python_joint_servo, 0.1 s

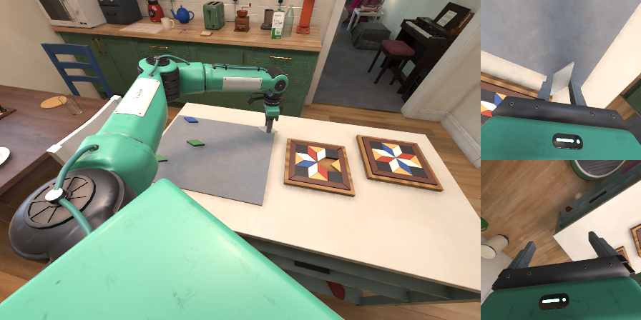R joints -6 119 13 111 118 -84 25, 458 -460 308, 0 0 -100, 0 100 0, 110. L joints 90 45 -100 80 91 -80 -17, 682 329 78, 0 1 -100, 78 63 1, 33. Torso joints 643. Base. Head 38 49. Camera 116 47 581, 51 40 -76, 61 -79 0
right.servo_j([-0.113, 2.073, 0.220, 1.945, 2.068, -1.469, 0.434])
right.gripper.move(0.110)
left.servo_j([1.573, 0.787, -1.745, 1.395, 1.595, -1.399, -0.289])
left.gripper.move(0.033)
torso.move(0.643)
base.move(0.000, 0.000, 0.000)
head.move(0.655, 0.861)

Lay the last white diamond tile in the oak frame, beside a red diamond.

right.servo_j([-0.112, 2.072, 0.220, 1.946, 2.067, -1.469, 0.434])
left.servo_j([1.563, 0.714, -1.725, 1.420, 1.581, -1.411, -0.224])
left.gripper.move(0.000)
head.move(0.654, 0.860)
